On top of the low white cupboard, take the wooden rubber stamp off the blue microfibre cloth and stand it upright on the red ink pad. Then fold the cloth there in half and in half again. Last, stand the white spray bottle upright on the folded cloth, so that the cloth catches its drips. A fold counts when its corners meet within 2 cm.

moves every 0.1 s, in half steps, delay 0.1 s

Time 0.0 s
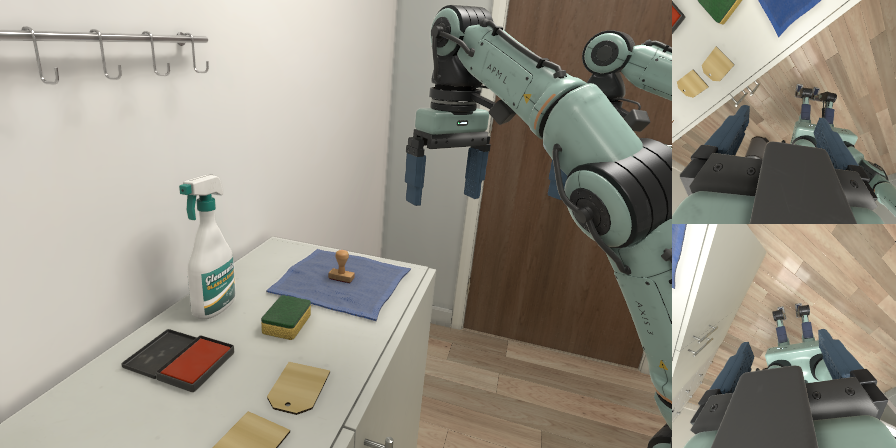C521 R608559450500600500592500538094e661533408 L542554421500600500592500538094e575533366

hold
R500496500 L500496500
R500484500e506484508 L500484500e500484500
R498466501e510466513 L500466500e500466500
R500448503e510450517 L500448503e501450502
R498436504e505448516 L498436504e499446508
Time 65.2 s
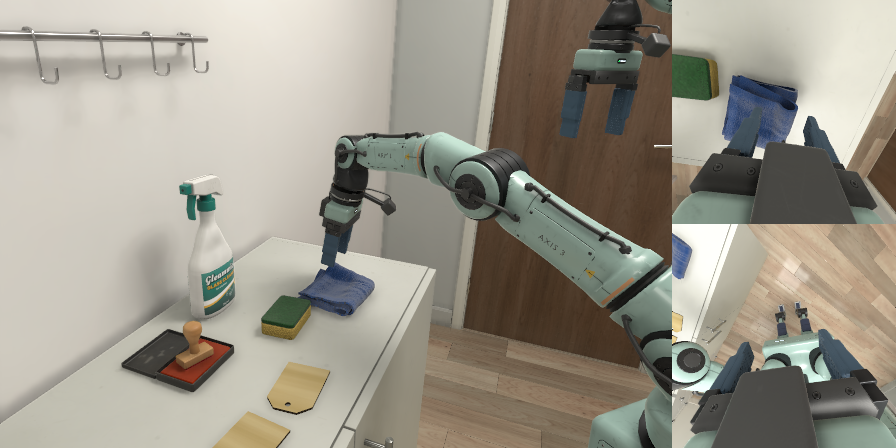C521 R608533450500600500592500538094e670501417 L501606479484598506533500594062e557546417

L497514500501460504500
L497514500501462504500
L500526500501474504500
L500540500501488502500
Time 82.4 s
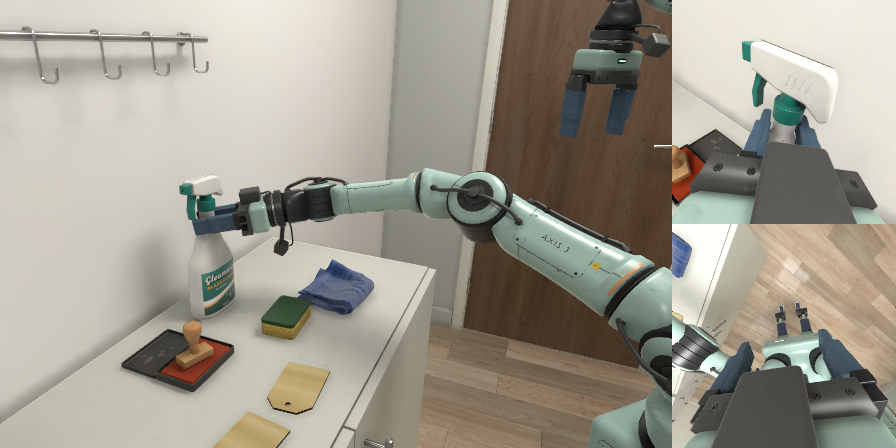C521 R608533450500600500592500538094e669501417 L436578454402517489489500599037e557556422

L531404512501522502500
L556408518500526503500
L579432523500526503500
L596464526498526501500
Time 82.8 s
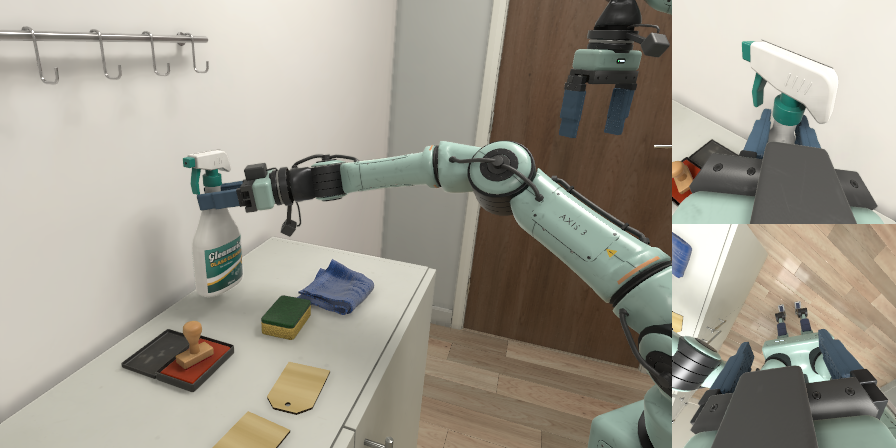C521 R608533450500600500592500538094e669501417 L441565456402517502502500600037e566543422

L603486525500524500500
L608494525500522500500
L610492528501524502500
L611490530501524504500
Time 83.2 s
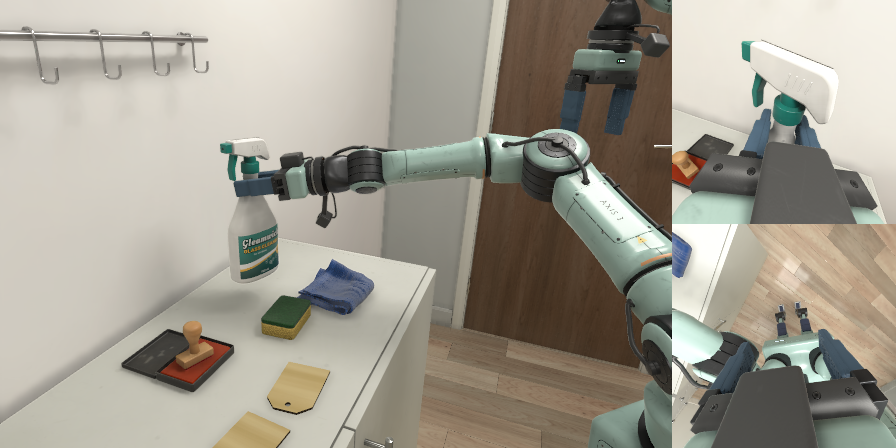C521 R608533450500600500592500538094e669501417 L459562460403519518519500598037e588544432

L613490531501526504500
L613494531501524504500e599552516
L610500528500522503500e593542508
L597514523500514503500
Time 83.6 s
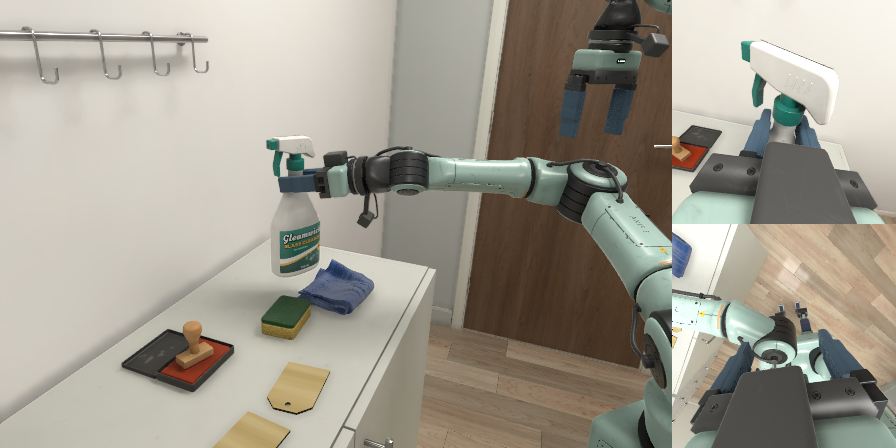C521 R608533450500600500592500538094e669501417 L479561466408518533534499594037e608555438

L581526519
L557532513500502503500
L536530508
L516516501
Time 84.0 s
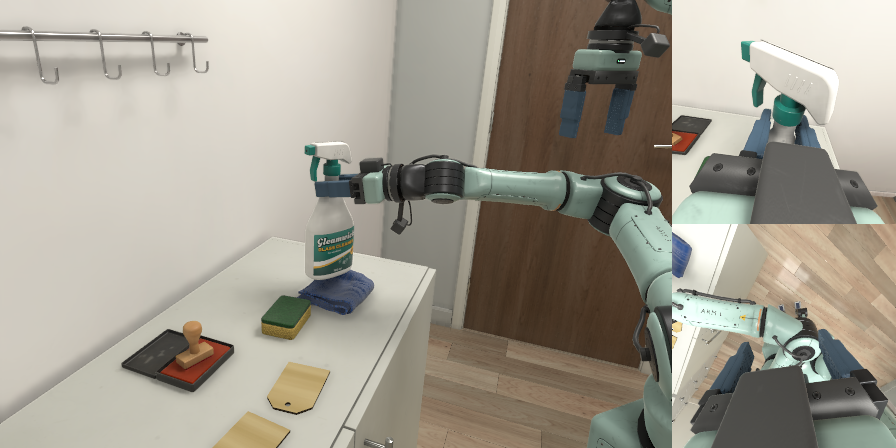C521 R608533450500600500592500538094e670501417 L495565470410518539540500592037e622561438

hold
hold
hold
L503500500
L503504500
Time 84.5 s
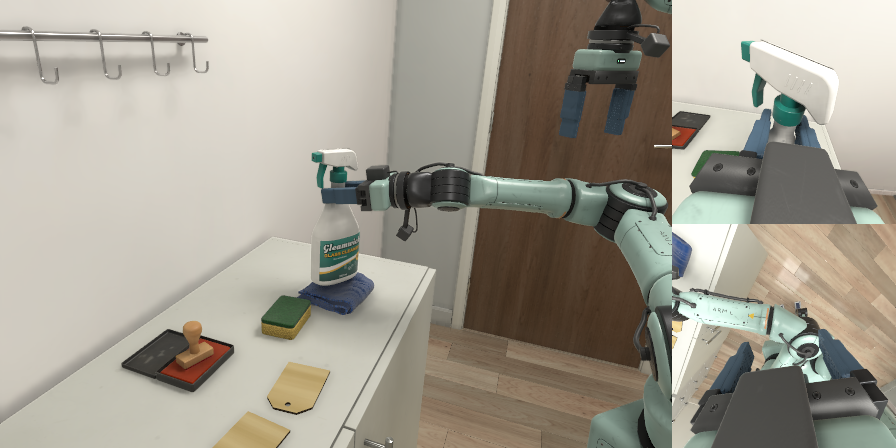C521 R608533450500600500592500538094e670501417 L497568470410517539540500592037e624563438

L503508500
L500510500
L500510500
L502510499
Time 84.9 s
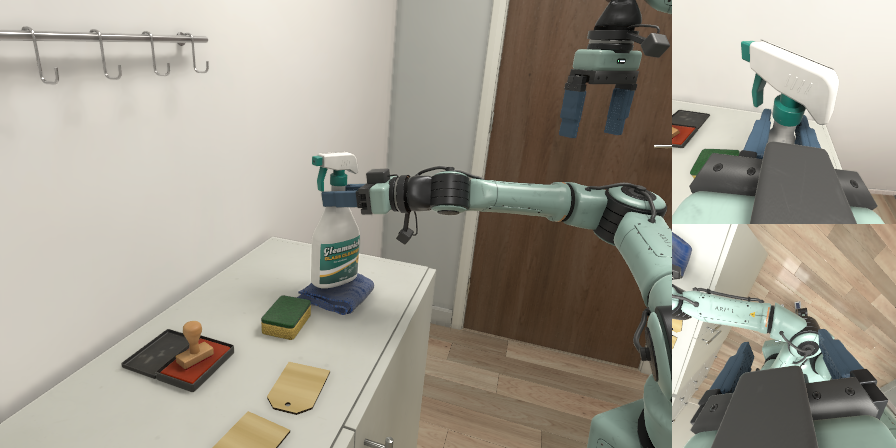C521 R608533450500600500592500538094e670501417 L497570470410517539540500592037e625565438

L502510499e501522502
L502510499e500522503
L502510499e498520501
L502508499e500514500
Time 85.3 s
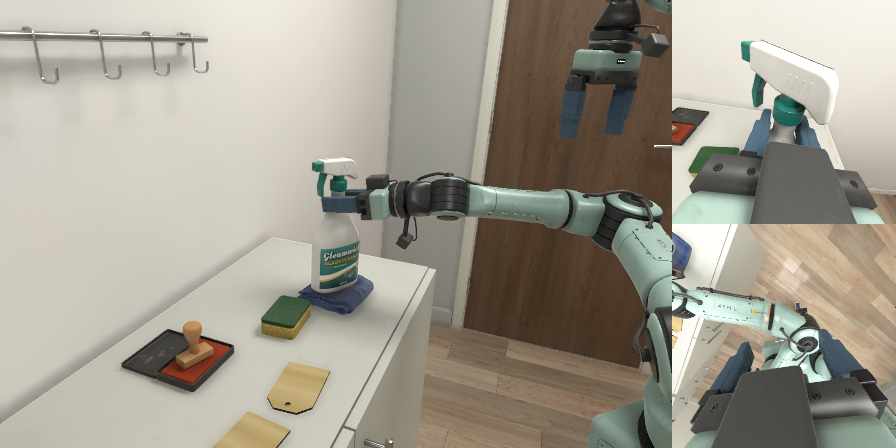C521 R608533450500600500592500538094e670501417 L497572470410517539540500592037e624568438

L502512499e500514500
L502510499e500512500
L500510500
L500512500
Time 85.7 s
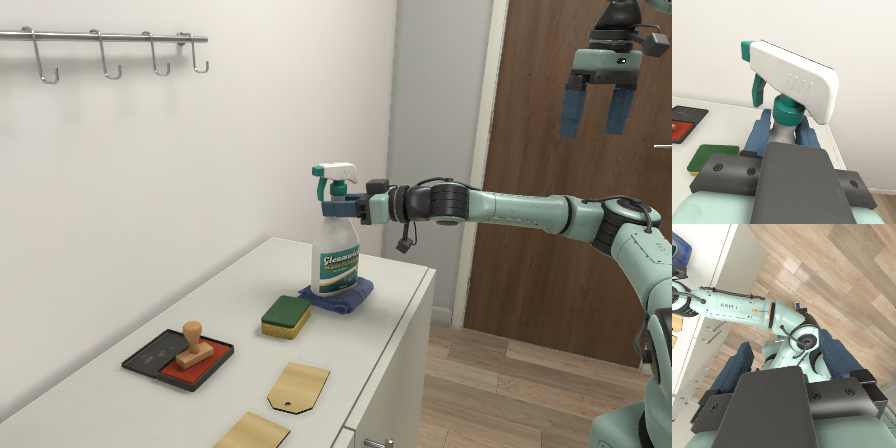C521 R608533450500600500592500538094e669501417 L497574470410517539540500592037e625571438

L500514500
L500514500
L500496500
hold
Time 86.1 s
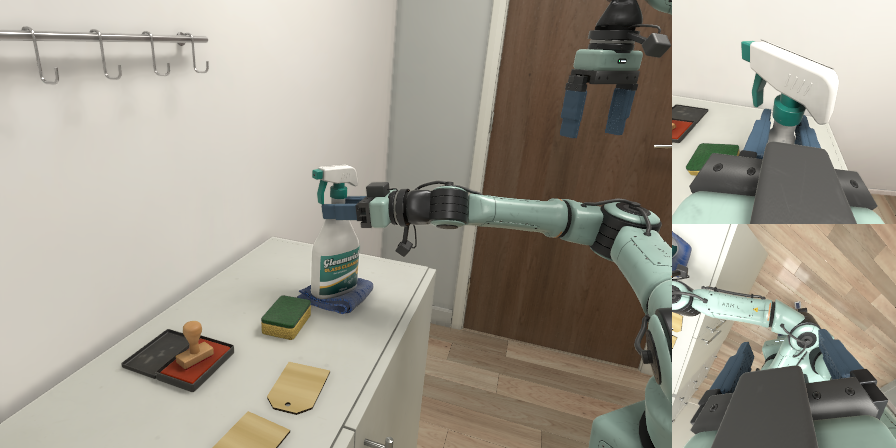C521 R608533450500600500592500538094e669501417 L497575470410517539540500592037e625572439

hold
hold
hold
hold
L500504500500500500510
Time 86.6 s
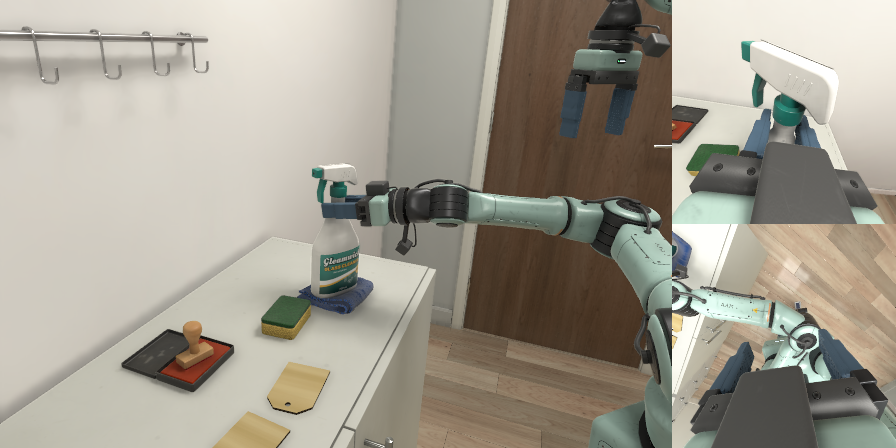C521 R608533450500600500592500538094e669501417 L497575470410517539540500592037e624571438

L500504500500500500511
hold
L503502498
L521502492
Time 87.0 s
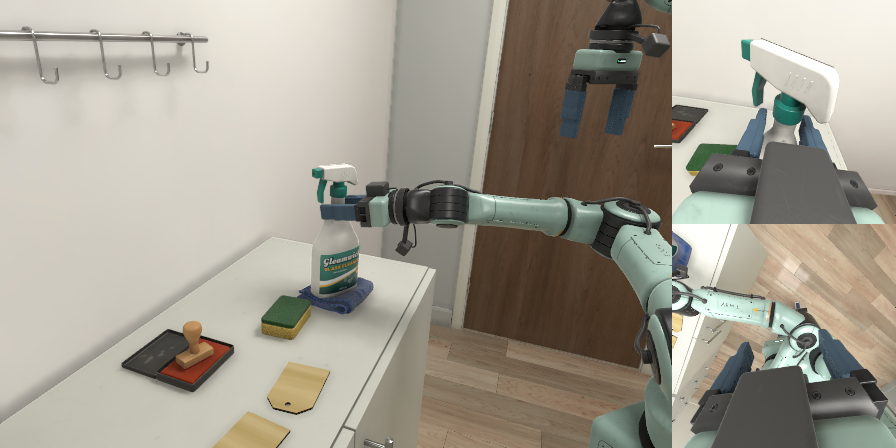C521 R608533450500600500592500538094e669501417 L497575470410517539540500592048e624572439

L545500479499500498505
L567500460496500495500e566486478
L576500441493502488500e571464472
L564506425488504477500e555426467
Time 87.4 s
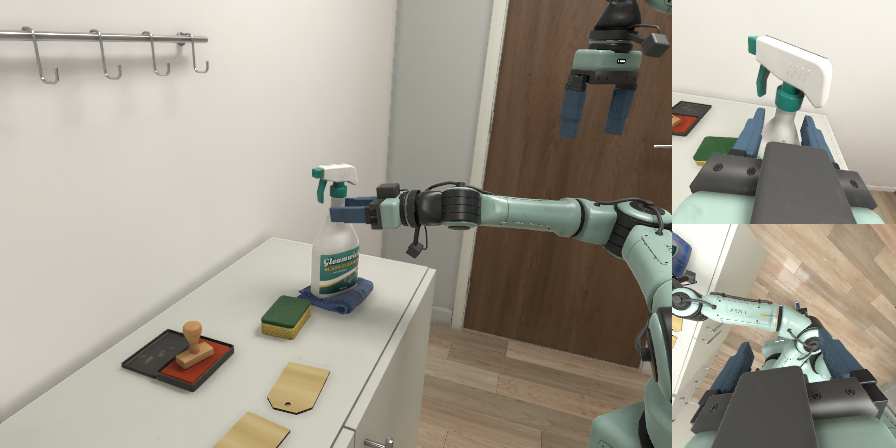C521 R608533450500600500592500538094e669501417 L503575467410518539540500592053e631571437

L543512416482504466500e525390467
L510524413479504461500e482376476
L481530414477504459503e442382486
L457536422477506459500e410396492
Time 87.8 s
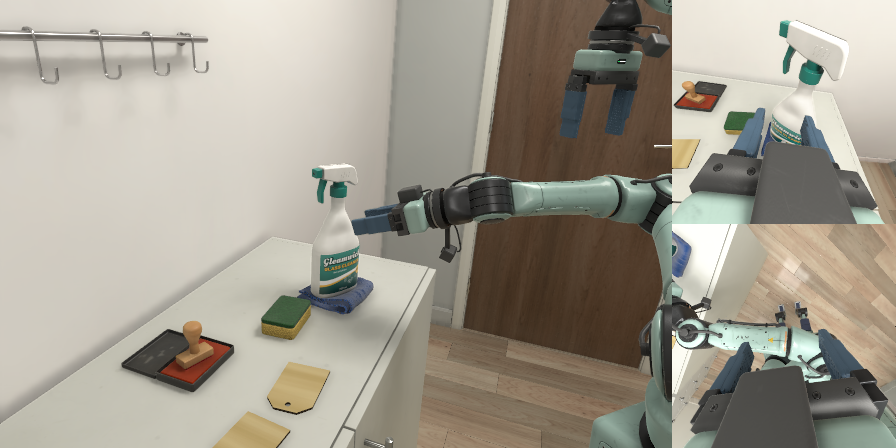C521 R608533450500600500592500538094e669502417 L513577453416537539543502590053e637555431

L446540428476506458500e390412492
L442540431477506459500e381428491
L444536437479504461500
L460526460485504474500e417454482
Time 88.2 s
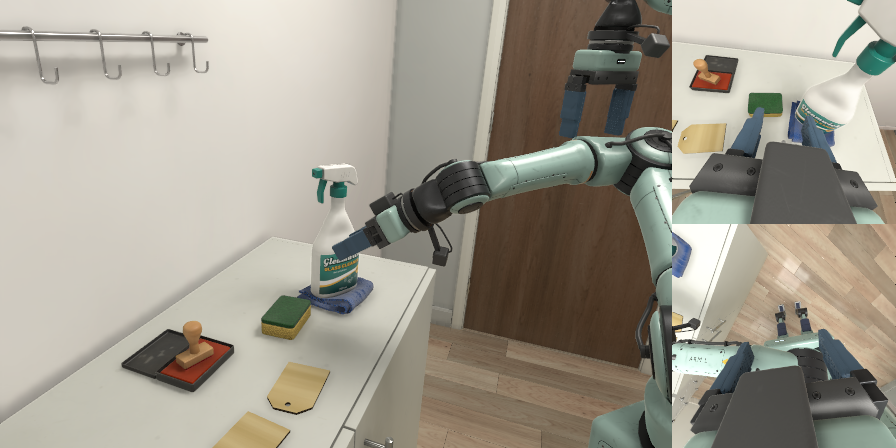C521 R608533450500600500592500538094e669501417 L504584439430562535547503588056e619538430

Le458456477
L496502495e489456471
L486510501496500491500e466458471
L457526502488502477503
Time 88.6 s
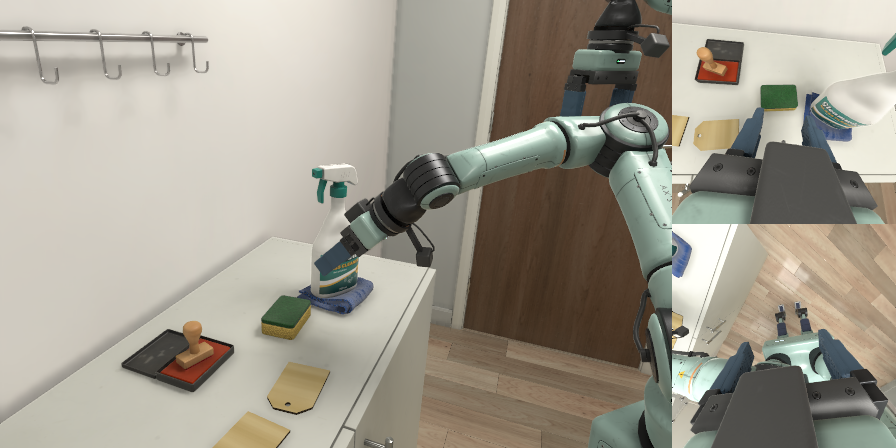C521 R608533450500600500592500538094e669501417 L499587434438572532549503587056e608530426

L433540510482504466500
L424546519479506461500
L427546526479506461500
L430544530477506459500
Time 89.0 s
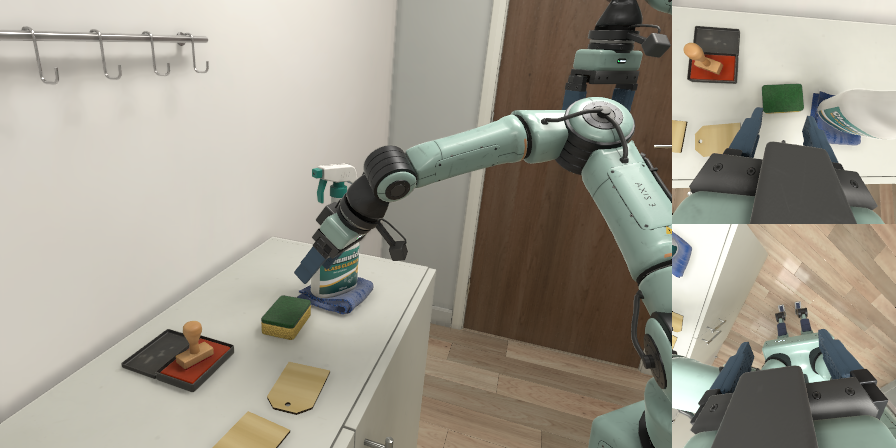C521 R608533450500600500592500538094e669501417 L489593436453584526551502586059e591530424

L434540529480506463500
L437536526481504467500
L448530524485504474500
L461522519489504478500
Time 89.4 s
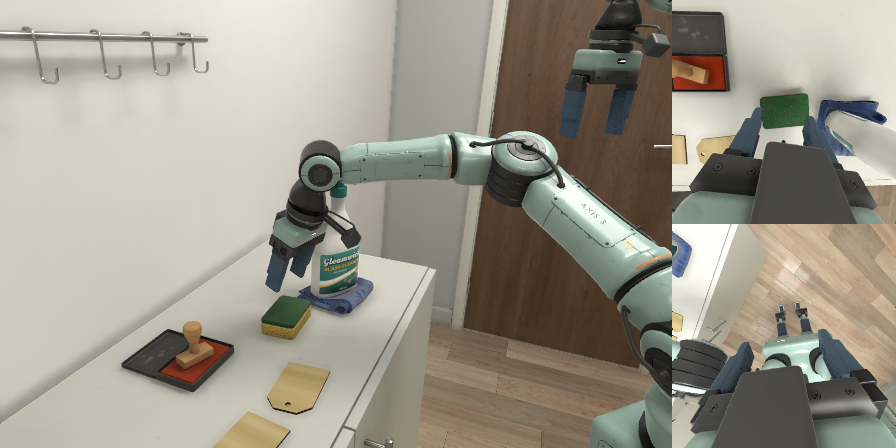C521 R608533450500600500592500538094e669501417 L477601440475596515554501584059e566543422

L477514512495504486500
L489506506498502494500
hold
hold
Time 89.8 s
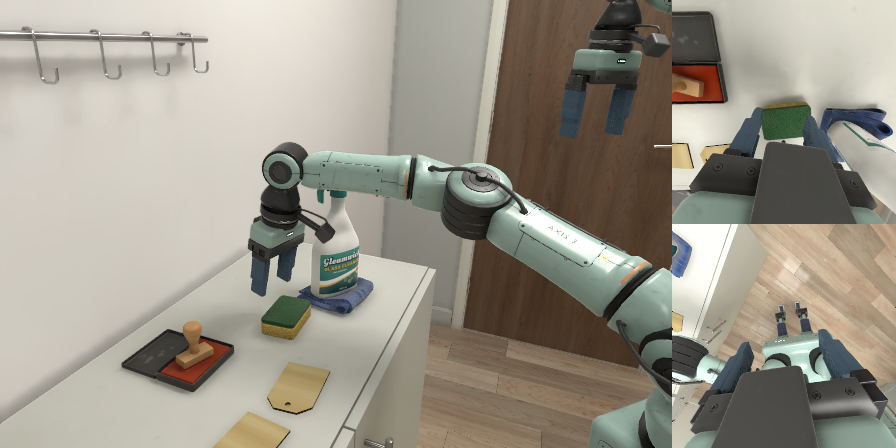C521 R608533450500600500592500538094e669501417 L472604443486599509555500583059e552552415

hold
hold
hold
hold
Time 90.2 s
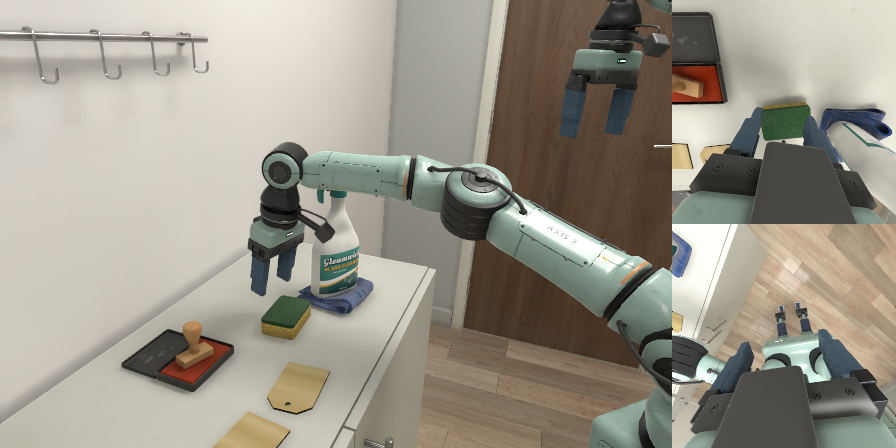C521 R608533450500600500592500538094e669501417 L472604443486598510555500583059e552552415

hold
hold
hold
hold
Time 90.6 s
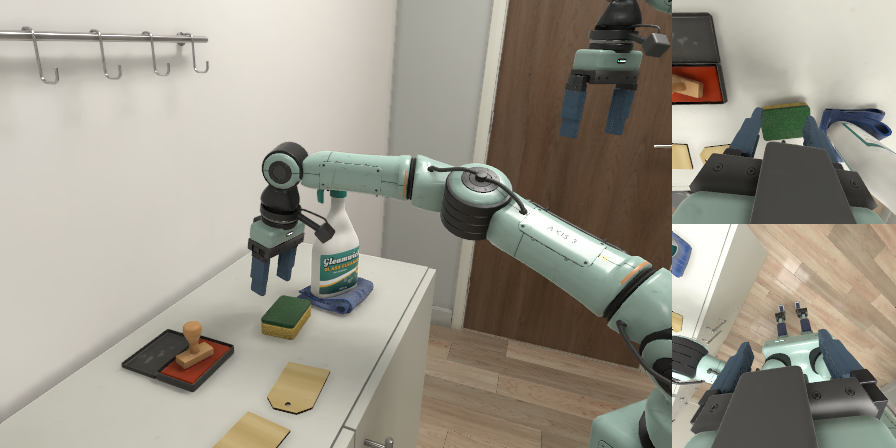C521 R608533450500600500592500538094e669501417 L472604443486598510555500583059e552552416

hold
hold
hold
hold
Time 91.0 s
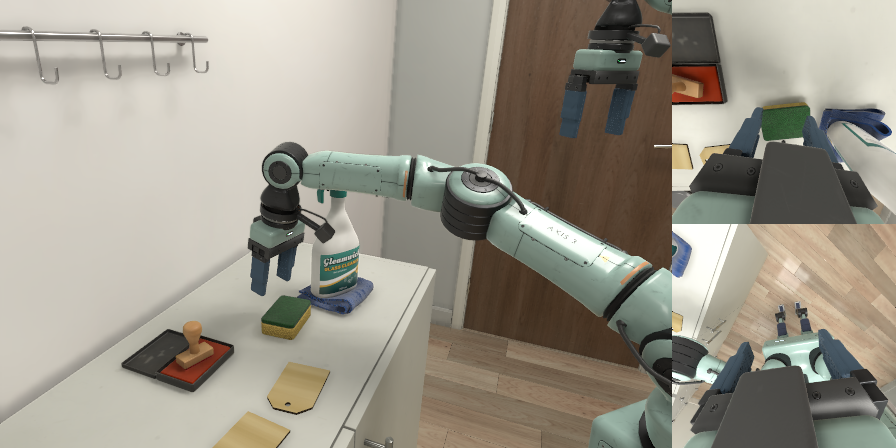C521 R608533450500600500592500538094e669501417 L472604443486598510555500583059e552552416

done
